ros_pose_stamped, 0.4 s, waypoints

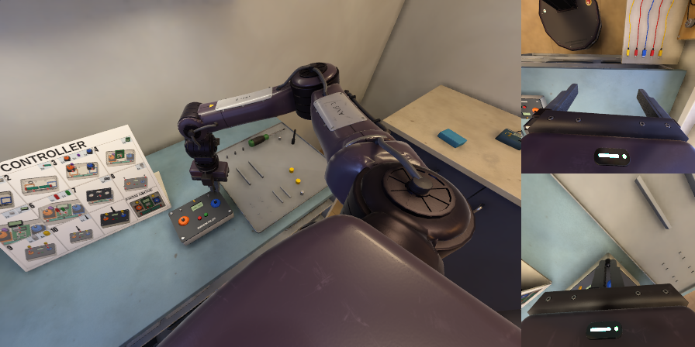R 505 -236 50, 0 0 -100, -76 -65 0, 8. L 338 279 233, 0 0 -100, 24 97 0, 110. Base. Head -46 52. Camera 108 -54 650, 43 -45 -79, -72 -70 0
right_pose: {position: {x: 0.5051, y: -0.2359, z: 0.0502}, orientation: {x: -0.909, y: 0.417, z: 0.000, w: 0.001}}
right_gripper: {position: 0.0077}
left_pose: {position: {x: 0.3378, y: 0.2788, z: 0.2331}, orientation: {x: -0.122, y: -0.993, z: 0.000, w: 0.001}}
left_gripper: {position: 0.1100}
base: {forward: 0.0000, left: 0.0000, turn_left: 0.000}
head: {pan: -0.800, tilt: 0.900}

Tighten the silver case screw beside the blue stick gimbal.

right_pose: {position: {x: 0.5056, y: -0.2354, z: 0.0495}, orientation: {x: -0.620, y: 0.785, z: -0.001, w: 0.000}}
right_gripper: {position: 0.0003}
left_pose: {position: {x: 0.3375, y: 0.2790, z: 0.2320}, orientation: {x: -0.122, y: -0.993, z: 0.000, w: 0.001}}
base: {forward: 0.0000, left: -0.0001, turn_left: 0.000}
